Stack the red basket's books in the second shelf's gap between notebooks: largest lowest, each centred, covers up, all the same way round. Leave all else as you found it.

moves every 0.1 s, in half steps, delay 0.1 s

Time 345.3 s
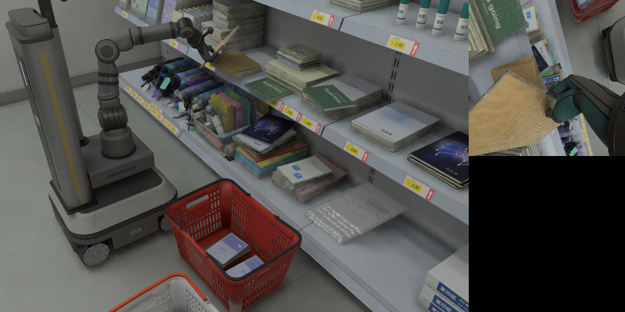C534 R480669698554526580494596473000t497536600i518540602m503549606e379647650

R506524501513516533500
R506524501513516533500
R506524501513514533500
R507524500513514533500
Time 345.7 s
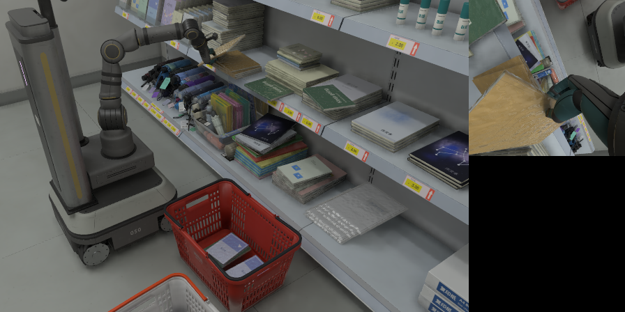C534 R481672698556530578476595480000t497536600i518540603m503549606e384648652

R506524501514514531500
R506524501512514530500t511520492i498484490
R506522501511514529500
R504522500510514527500e527508509
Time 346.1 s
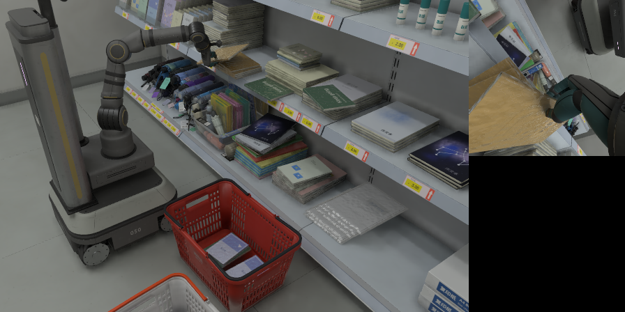C534 R482676698556535576457590491000t496536600i518540603m503549606e389650655

R504520500510512527500e524508507
R504520500509512524500
R504518500508510521500
R504516500507510520500
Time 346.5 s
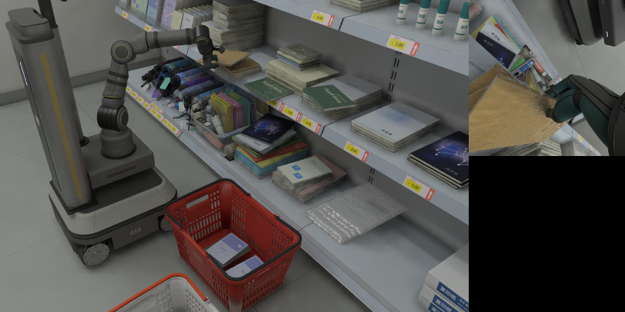C534 R482679698555538574446584498000t496536600i518540603m503549606e392651656

R504512500506508517500i498482489m501491496
hold
R503504499
hold
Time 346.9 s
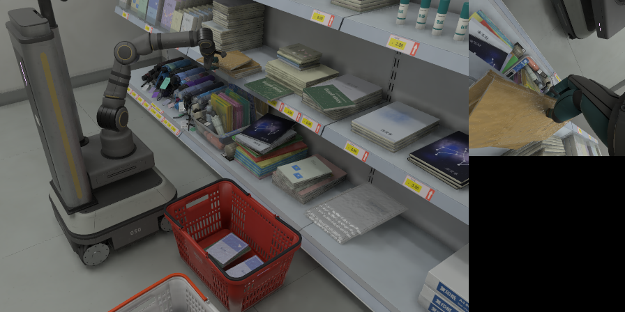C534 R482681698555540574439579502000t496536600i518541603m504549606e395652657

hold
R498500503500508500500
R495498504503516502500t511519493i498481488m500492497
R491496507504522505500
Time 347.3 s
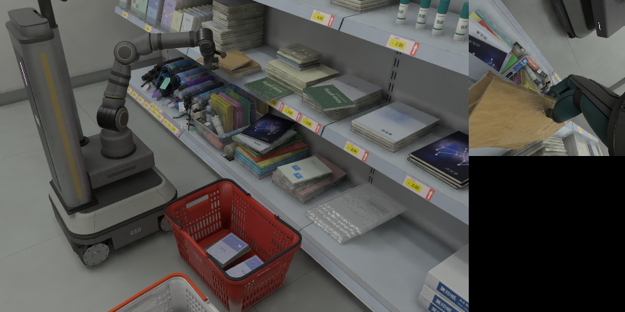C534 R482681699558539572439579506000t497536600i518541603m504549606e393651657

R491496507504524505500
R490498508504524505500
R490500508503524502500
R492500509503524502500
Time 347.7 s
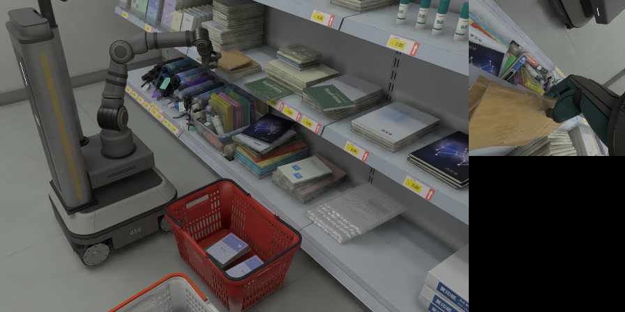C534 R481680700564539566438577515000t496537600i518540603m504549607e389650655

R492502509502524501500
R494502510499524502500
R492506509497524501500
R496508507498518499500
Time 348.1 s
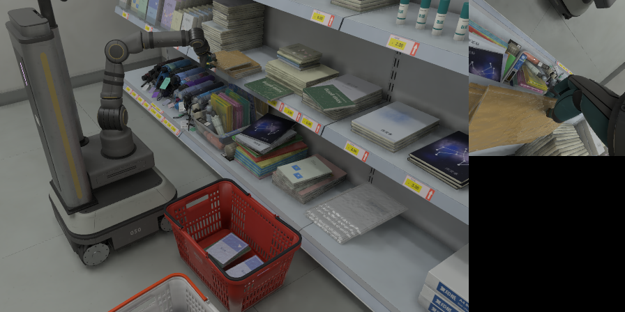C534 R480681701572539557440576524000t496537600i518540603m504549607e385648653

R497510505498512499500t508514496i499486491m500494498
R499508502t503505499i499495497m500498499
Rt501500500i500501500m500501500
Rt501499500m500502500
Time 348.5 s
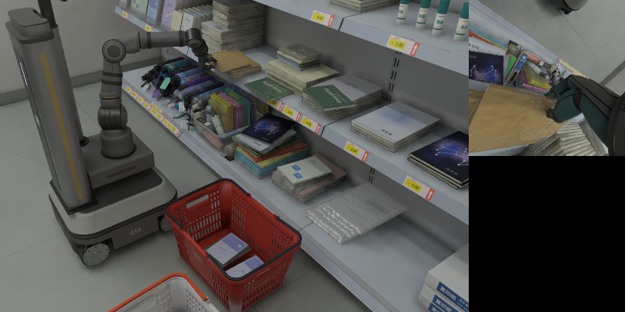C534 R479682701575539553441576526000t495536600i517543604m504551607e383648653

Rt501498500i501500499m500502499
Rt501497500i500501499m500502499
Rt503493501i500506500m500505499
Rt510485503i500516501m500509499
